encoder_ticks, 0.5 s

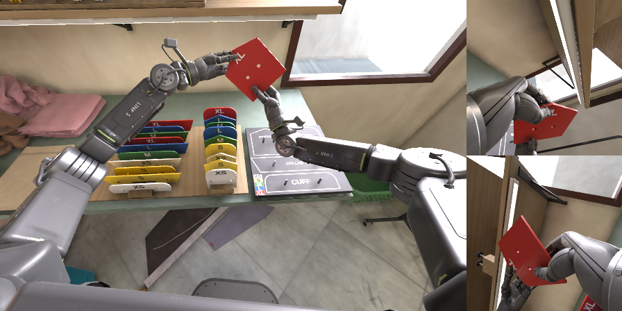R joints 73 30 -102 82 -78 -54 -96, 642 -26 284, 21 81 54, 96 -27 5, 15, tips 13 26 105, 18 53 106, 3 54 105, -10 54 102, -23 56 92. L joints 59 33 -47 83 -75 25 -113, 661 45 359, 3 -98 20, -97 2 25, 0, tips 12 -33 104, 21 -43 105, 5 -44 105, -8 -36 47, -18 -35 43. Torso joints 718. Base. Head 4 51. Camera 131 6 582, 62 5 -78, 8 -100 0
2879,2393,890,2977,1158,1434,951,15,13,26,105,18,53,106,3,54,105,-10,54,102,-23,56,92,2725,2420,1509,2992,1196,2332,758,0,12,-33,104,21,-43,105,5,-44,105,-8,-36,47,-18,-35,43,718,0,0,2048,2098,2628

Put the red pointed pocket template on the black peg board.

2882,2383,897,2976,1169,1442,938,0,13,35,105,18,42,105,3,45,105,-10,43,102,-23,46,92,2724,2420,1509,2992,1197,2332,757,0,19,-68,82,14,-24,95,4,-27,94,-9,-36,47,-18,-34,43,718,0,0,2048,2099,2628
